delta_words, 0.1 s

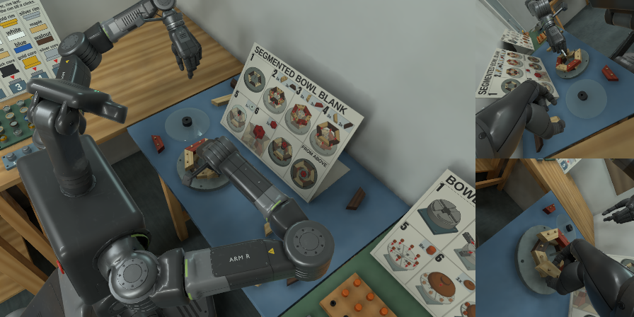R -76 876 645, 21 97 14, -58 0 81, 11, tips 15 28 124, 15 63 125, 6 45 63, -10 42 56, -22 42 51. L -175 767 957, -1 100 0, -59 0 81, 22, tips 15 -21 124, 15 -72 125, 6 -44 74, -10 -40 66, -21 -39 60. Base. Camera 931, -1 79 61, 100 1 0

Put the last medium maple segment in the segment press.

R right 0 open 1t500499500i500501500m500500500r500500500l501499500 L right 0 close 1t500500500i500500500m500500500r500500499l500500500
